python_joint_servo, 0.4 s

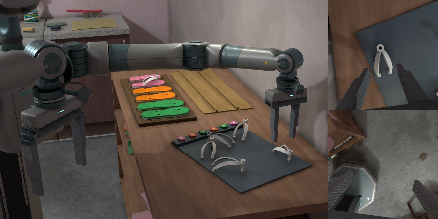R joints 120 56 -96 120 -66 98 -115, 474 -292 250, 0 0 -100, 0 -100 0, 128. L joints 88 39 -80 50 -97 96 150, 765 449 81, 0 0 -100, -66 -75 0, 58. Torso joints 623. Base. Camera 1112 -924 753, -47 80 -38, 87 49 -3
right.servo_j([2.098, 0.985, -1.673, 2.097, -1.150, 1.714, -2.013])
right.gripper.move(0.128)
left.servo_j([1.535, 0.674, -1.391, 0.881, -1.698, 1.669, 2.612])
left.gripper.move(0.058)
torso.move(0.623)
base.move(0.000, 0.000, 0.000)

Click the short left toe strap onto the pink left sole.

left.servo_j([1.493, 0.673, -1.394, 0.877, -1.704, 1.625, 2.609])
